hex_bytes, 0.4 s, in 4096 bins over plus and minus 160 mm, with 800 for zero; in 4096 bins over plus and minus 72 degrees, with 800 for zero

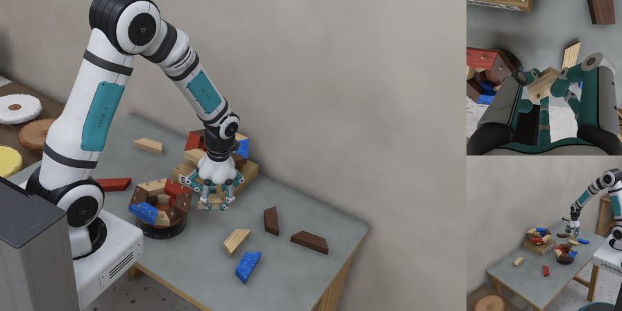R 23 905 1079, -1 100 5, 14 5 -99, 45, tips 0 -26 152, 26 -8 108, 20 28 150, -18 26 150, -25 -9 108. Base. Camera 1048, 5 58 82, 100 -8 0

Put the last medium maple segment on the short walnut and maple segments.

38881184A8007E768FCE7800800800800800800800800800800800800800800800800800800
